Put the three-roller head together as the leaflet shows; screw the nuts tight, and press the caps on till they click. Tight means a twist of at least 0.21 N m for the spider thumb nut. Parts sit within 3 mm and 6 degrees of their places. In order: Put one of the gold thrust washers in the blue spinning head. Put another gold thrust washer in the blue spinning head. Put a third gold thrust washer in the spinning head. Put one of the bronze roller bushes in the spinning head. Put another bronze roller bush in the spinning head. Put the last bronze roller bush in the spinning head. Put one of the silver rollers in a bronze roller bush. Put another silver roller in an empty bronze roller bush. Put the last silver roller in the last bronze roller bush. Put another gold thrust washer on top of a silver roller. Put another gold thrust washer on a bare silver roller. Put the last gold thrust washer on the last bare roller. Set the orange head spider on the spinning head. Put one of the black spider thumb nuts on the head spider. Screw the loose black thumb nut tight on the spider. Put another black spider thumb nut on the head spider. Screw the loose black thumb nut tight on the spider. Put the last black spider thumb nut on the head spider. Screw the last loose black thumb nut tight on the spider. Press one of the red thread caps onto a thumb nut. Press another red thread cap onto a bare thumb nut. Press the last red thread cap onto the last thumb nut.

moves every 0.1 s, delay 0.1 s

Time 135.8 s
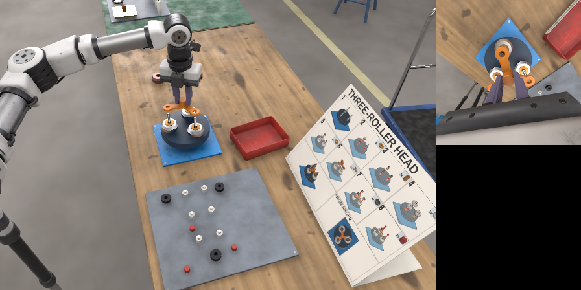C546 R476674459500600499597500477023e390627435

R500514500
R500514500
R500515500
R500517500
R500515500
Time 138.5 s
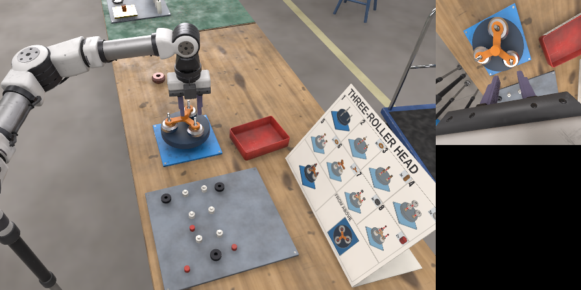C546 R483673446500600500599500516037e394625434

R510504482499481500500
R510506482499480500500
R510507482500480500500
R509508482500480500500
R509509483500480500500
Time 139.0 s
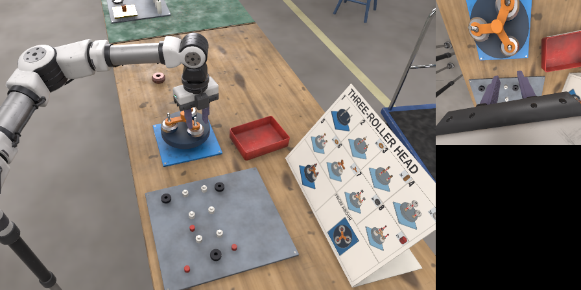C546 R488675437500600500588500548037e398625433

R508511484500480500500
R509511484500481500500
R508512485500481499500e507507500
R508513485500480499500
R508513485500480500500
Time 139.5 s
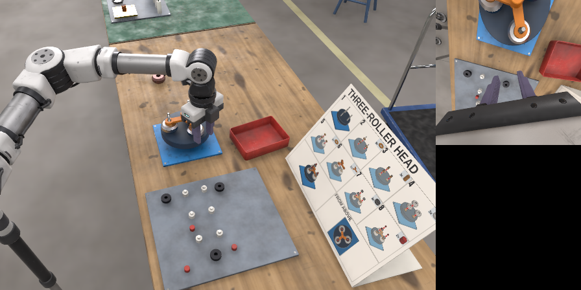C546 R492680429500600500566500575037e402626433

R508513485500480500500
R508514486500481500500
R507515487500480500500
R507515486500480500500
R508514486500480500500
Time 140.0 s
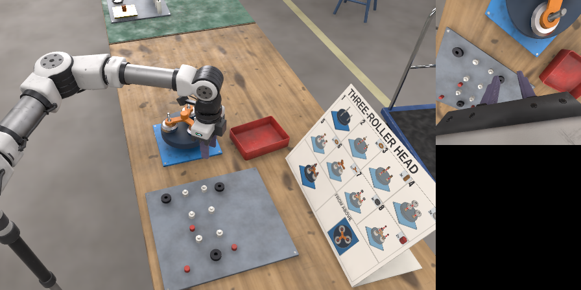C546 R496687421500600500537500593037e406629432

R507514487500481500500
R507514487500481499500
R507514486500481499500
R507514486500480500500
R508515486500481500500
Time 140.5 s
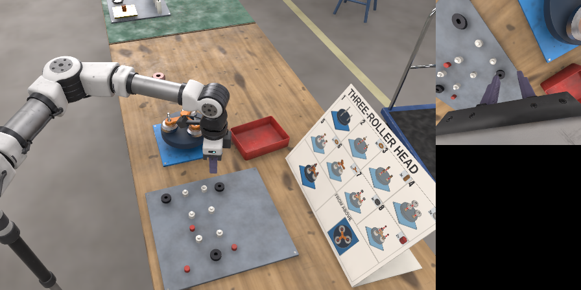C546 R499694415500600500504500600037e410631431

R508515487500482500500
R506513488500487500500
R505510490500491500500
R503506494
hold
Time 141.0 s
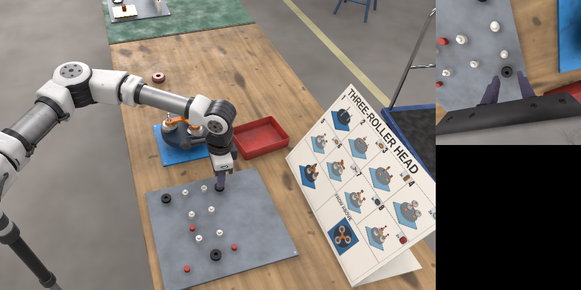C546 R502701408499600500477500597037e415634429

hold
hold
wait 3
R500509500
R500519500
R500523500
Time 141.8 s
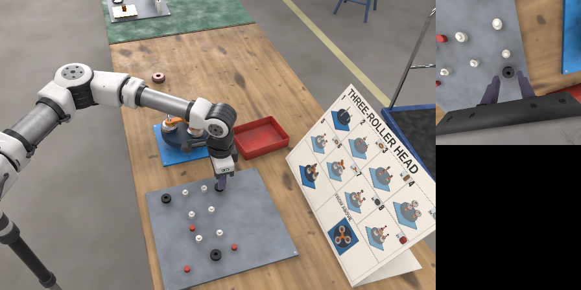C546 R503703408500600500476500597037e416635429

R500518500
R500510500
hold
hold
R500500500500500500480
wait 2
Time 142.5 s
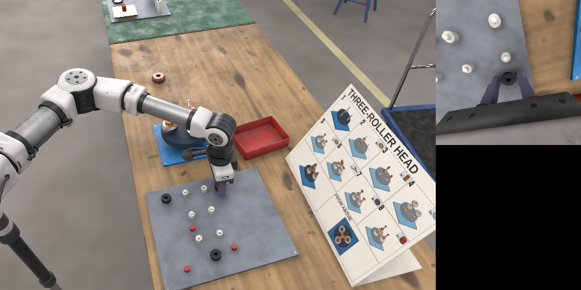C546 R503710408500600500476500597037e416639429

hold
hold
hold
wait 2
R500493500
R500485500
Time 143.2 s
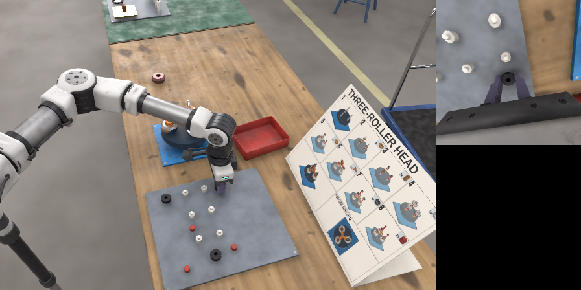C546 R503710408500600500476500597027e416639429

R500476501
R499473501
R499473504500497500500
R497475506500494500500
R497477509500489500500
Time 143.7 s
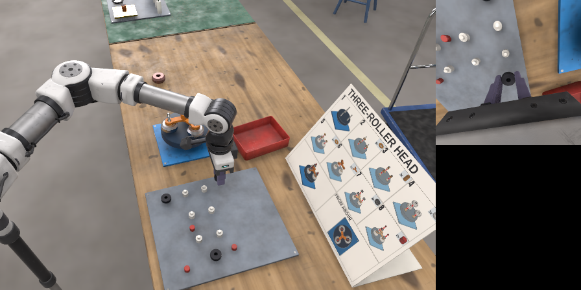C546 R502698409500600500474500597027e415633429

R495479510500485500500
R495481513500482500500
R495482515500481500500
R494483516500481500500
R493484516500481500500
